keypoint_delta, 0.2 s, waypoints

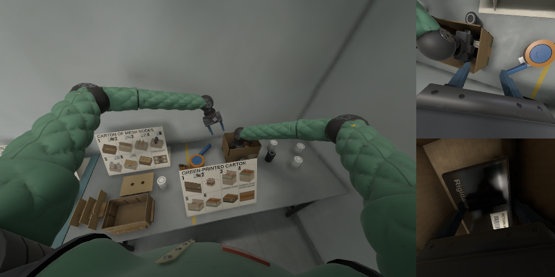R 214 864 640, 0 100 0, 14 0 -99, 110. L 60 633 644, 36 93 -12, -93 34 -13, 66. Base. Camera 1673, 0 74 67, 100 0 0

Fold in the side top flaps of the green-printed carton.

R500497499500500505501500496 L500500500 B500500500
